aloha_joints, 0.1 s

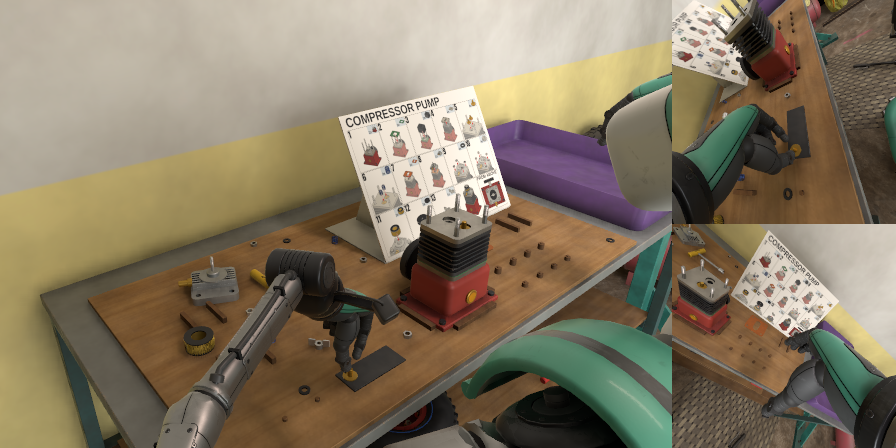R joints 130 90 -80 117 98 -90 19, 416 -345 286, 1 1 -100, 98 19 1, 96, tips 15 -12 123, 21 106 124, 4 106 125, -13 107 122, -28 104 102. L joints 73 71 -63 123 89 -60 -11, 444 172 47, 0 1 -100, -51 86 1, 6, tips 15 -32 124, 15 -63 126, 7 -43 74, -10 -40 66, -22 -39 59. Torso joints 196. Base. Camera -82 492 578, 78 -43 -46, -48 -87 1
[1.266, 1.242, -1.094, 2.152, 1.555, -1.042, -0.193, 0.07, 0.015, -0.032, 0.124, 0.015, -0.063, 0.126, 0.007, -0.043, 0.074, -0.010, -0.040, 0.066, -0.022, -0.039, 0.059, 2.271, 1.568, -1.393, 2.034, 1.708, -1.563, 0.324, 1.00, 0.015, -0.012, 0.123, 0.021, 0.106, 0.124, 0.004, 0.106, 0.125, -0.013, 0.107, 0.122, -0.028, 0.104, 0.102, 0.196, 0.000, 0.000, 0.000]

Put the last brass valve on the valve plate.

[1.237, 1.241, -1.109, 2.148, 1.529, -1.011, -0.201, 0.07, 0.015, -0.032, 0.124, 0.015, -0.063, 0.126, 0.007, -0.043, 0.074, -0.010, -0.040, 0.065, -0.021, -0.039, 0.058, 2.271, 1.568, -1.393, 2.034, 1.708, -1.563, 0.324, 1.00, 0.015, -0.012, 0.123, 0.021, 0.106, 0.124, 0.004, 0.107, 0.125, -0.013, 0.107, 0.122, -0.028, 0.104, 0.102, 0.196, 0.000, 0.000, 0.000]
